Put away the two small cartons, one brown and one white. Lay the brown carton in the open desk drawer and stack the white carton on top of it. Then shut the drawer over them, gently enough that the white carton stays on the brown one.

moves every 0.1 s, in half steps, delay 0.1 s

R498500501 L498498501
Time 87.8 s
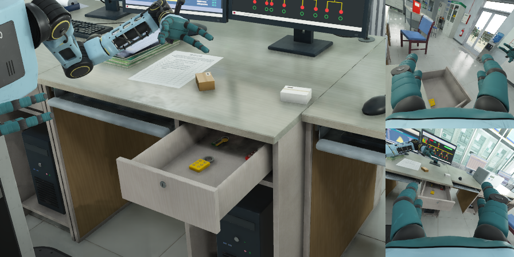C528 R413611495571507570567464435112t519434631i519566631m481566631r481434631e306643467 L486621617533507406413463466112t519566631i519434631m481434631r481566631e397646660

L499500503503498501500
L498504507503494503500
L498510518508488505500
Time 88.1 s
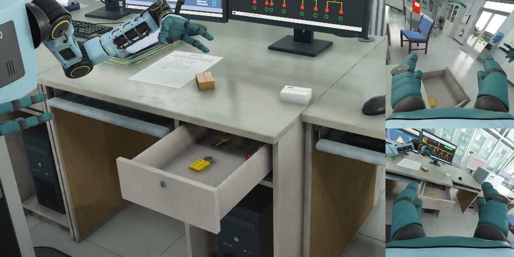C528 R413611495571507570567464435112t519434631i519566631m481566631r481434631e306643467 L486621617534508406414463466112t519566631i519434631m481434631r481566631e397646660

L498518530512480509500
L500526540517474513500
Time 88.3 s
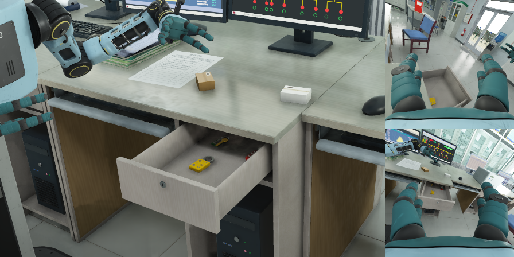C528 R413611495571507570567464435112t519434631i519566631m481566631r481434631e306643467 L486622618537510408415462462112t519566631i519434631m481434631r481566631e395645661

L501532549523468515500
L502536552525464516500
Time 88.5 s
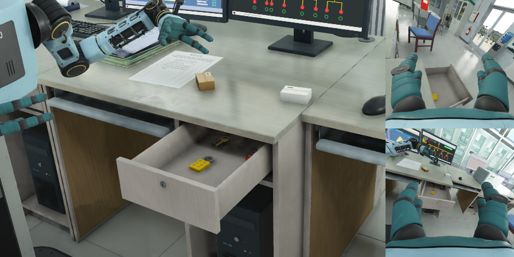C528 R413611495571507570567464435112t519434631i519566631m481566631r481434631e306643467 L486625622543516411420461454112t519566631i519434631m481434631r481566631e391644662

L502536557528462518500
L502536557528460518500
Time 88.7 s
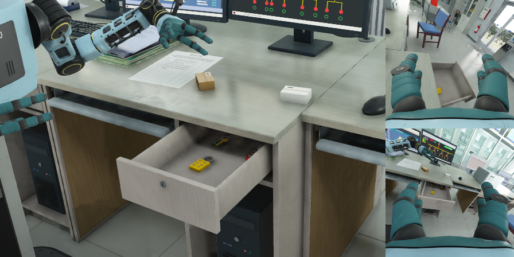C528 R412611495571507570567464435112t519434631i519566631m481566631r481434631e306643467 L487628626551524417427461444112t519566631i519434631m481434631r481566631e388643662

L502536557528460518500
L503536556526460518500e462480507
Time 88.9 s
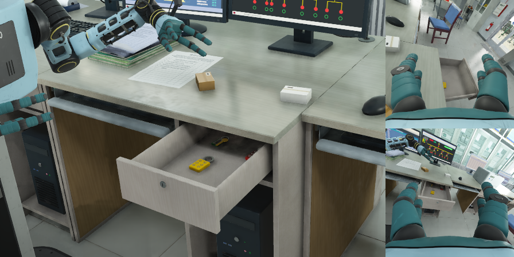C528 R412611495571507570567464435112t519434631i519566631m481566631r481434631e306643467 L487631631558533426436463433112t519566631i519434631m481434631r481566631e384641663

L503538556526460518500e472490500
L503538556526460518500e483502494
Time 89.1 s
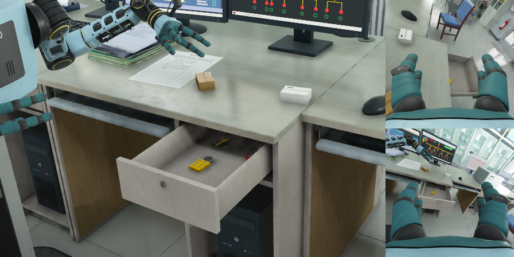C528 R412611495571507570567464435112t519434631i519566631m481566631r481434631e306643467 L488634636564541435446465424112t519566631i519434631m481434631r481566631e381639664

L503538556528460519500e490508491
L503538556528460519500
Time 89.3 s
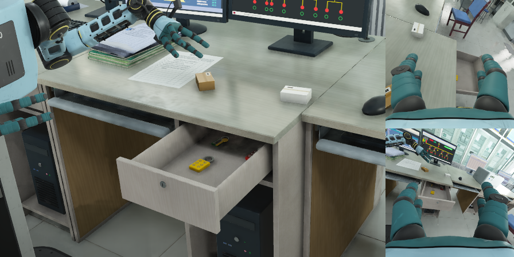C528 R412611495571507570567464435112t519434631i519566631m481566631r481434631e306643467 L488638641568549446456468416112t519566631i519434631m481434631r481566631e380640663

L503536556528460519500e494496500
L505536556528460518500e501502497
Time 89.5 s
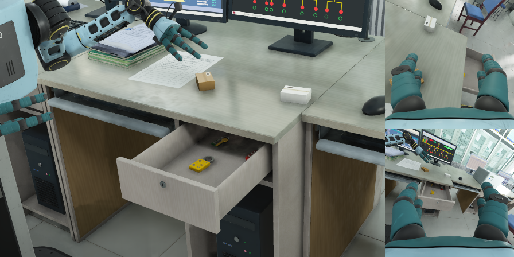C528 R412611495571507570567464435112t519434631i519566631m481566631r481434631e306643467 L489641645570557457467472410112t519566631i519434631m481434631r481566631e380640663

L505538556528460518500e506504498
L505538556528460518500
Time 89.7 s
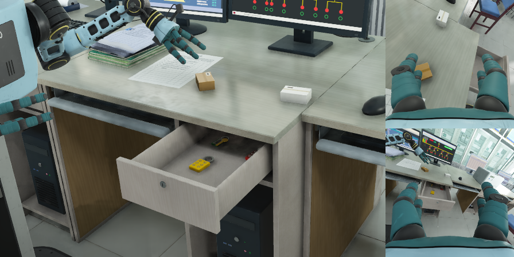C528 R412611495571507570567464435112t519434631i519566631m481566631r481434631e306643467 L489644650571563470479478405112t519566631i519434631m481434631r481566631e380640662

L505538556526460518500
L505536554526462518500e515492512
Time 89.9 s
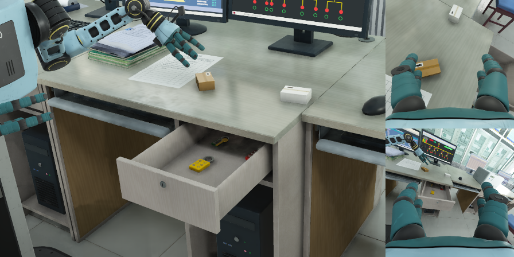C528 R412611495571507570567464435112t519434631i519566631m481566631r481434631e306643467 L490648655571568482490484402112t519566631i519434631m481434631r481566631e380640663

L505534549523464517500e524506502
L504528539520470514500e525512497
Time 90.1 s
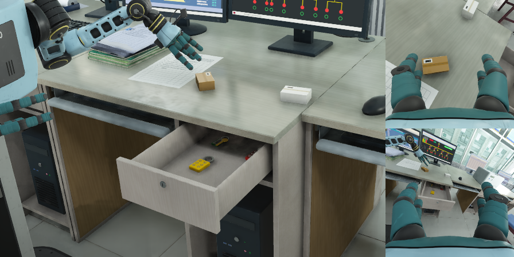C528 R412611495571507570567464435112t519434631i519566631m481566631r481434631e306643467 L490651660568573494501491400112t519566631i519434631m481434631r481566631e382639664

L502520529516478509500e520510497
L500512517511486507500
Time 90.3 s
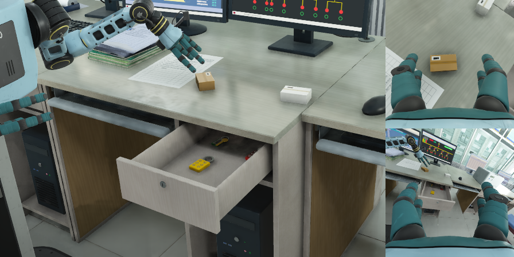C528 R412611495571507570567464435112t519434631i519566631m481566631r481434631e306643467 L490653663566575504510496401112t519566631i519434631m481434631r481566631e384640663

L499506509
hold
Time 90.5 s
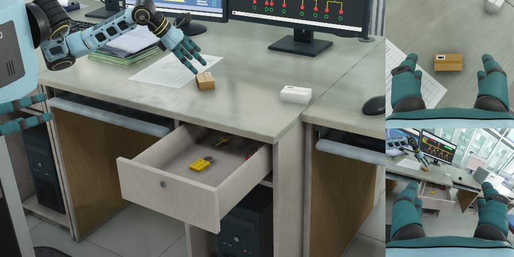C528 R413611495571507570567464435112t519434631i519566631m481566631r481434631e306643467 L490654665564576509514500401112t519566631i519434631m481434631r481566631e384641664

hold
hold
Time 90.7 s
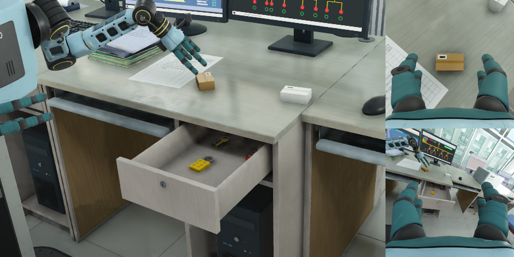C528 R412611495571507570567464435112t519434631i519566631m481566631r481434631e306643467 L490655665564577510514500401112t519566631i519434631m481434631r481566631e384641664

L506506500t500495500i500505500m500505500r500495500
L513516502
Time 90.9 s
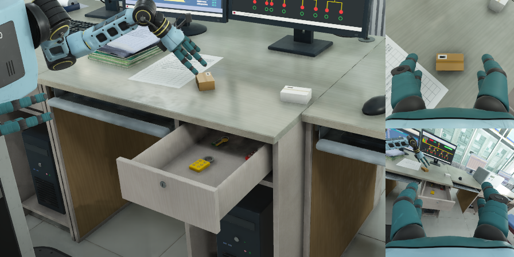C528 R412611495571507570567464435112t519434631i519566631m481566631r481434631e306643467 L490655665564577510515500401112t519566631i519434631m481434631r481566631e385641664

L527536503t500495500i500505500m500505500r500495500
L537552503t500495500i500504500m500504500r500495500
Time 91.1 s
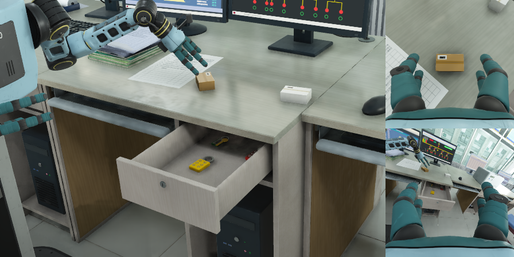C528 R412611495571507570567464435112t519434631i519566631m481566631r481434631e306643467 L492656665564577510515500401107t519561631i519438631m481438631r481562631e386641664

L538562505t500497501i500504501m500504501r500496501
L531562504t500487502i500521503m500521503r500479503
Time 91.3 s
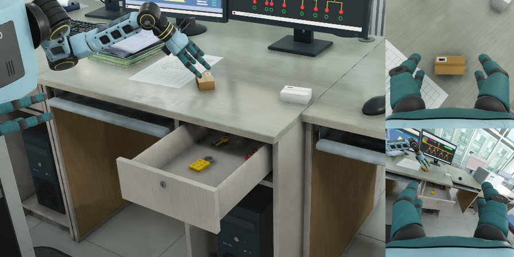C528 R412611495571507570567464435112t519434631i519566631m481566631r481434631e306643467 L495661665563577510515500401102t519558631i519441631m481441631r481559631e388641664

L522552503t500496501i500507502m500507502r500493502
L513538502t500487501i500519501m500519501r500480501
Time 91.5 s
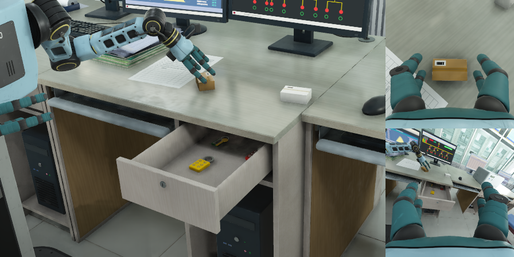C528 R413611495571507570567464435112t519434631i519566631m481566631r481434631e306643467 L498666666563577510515500401087t519552633i519450633m481450633r481550633e389642663

L507522502t500506498i500491497m500491497r500509497
hold
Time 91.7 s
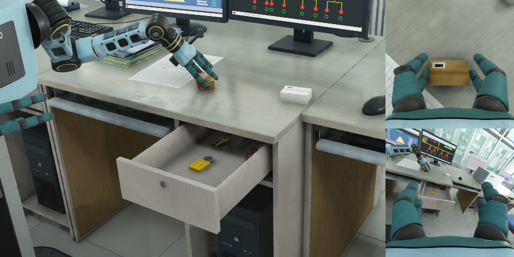C528 R413611495571507570567464435112t519434631i519566631m481566631r481434631e306643467 L499669666564577510514500401076t519548633i519455634m481453634r481546634e389643663

Lm500488497r500513497
Lm500495499r500506499
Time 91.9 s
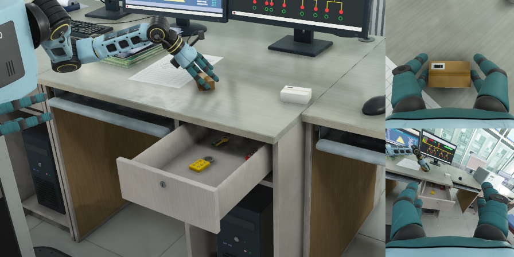C528 R412611495571507570567464435112t519434631i519566631m481566631r481434631e306643467 L499670666564577510514500401093t519555631i519446632m481446632r481554632e389643663

Lr500502500
Li500499500
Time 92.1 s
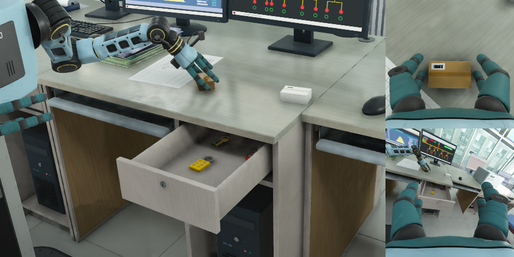C528 R413611495571507570567464435112t519434631i519566631m481566631r481434631e306643467 L499670666564577510514500401097t519557631i519443631m481442631r481558631e389643663

Lr500499500
hold
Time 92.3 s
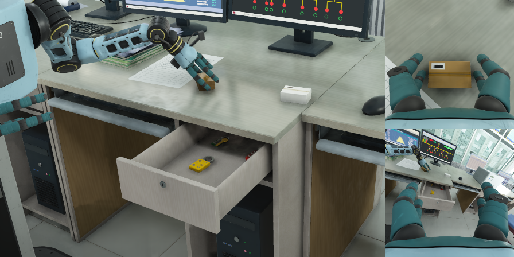C528 R412611495571507570567464435112t519434631i519566631m481566631r481434631e306643467 L499670666564577510514500401098t519557631i519443631m481443631r481558631e389643663

hold
L497498499
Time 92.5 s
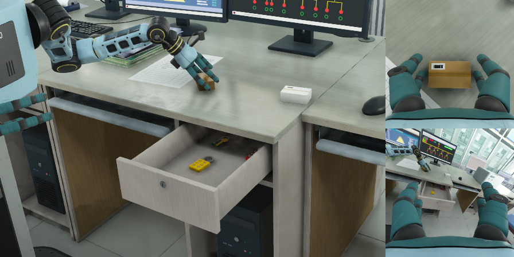C528 R412611495571507570567464435112t519434631i519566631m481566631r481434631e306643467 L499670666564577510514500401098t519557631i519443631m481443631r481557631e389643663

hold
hold
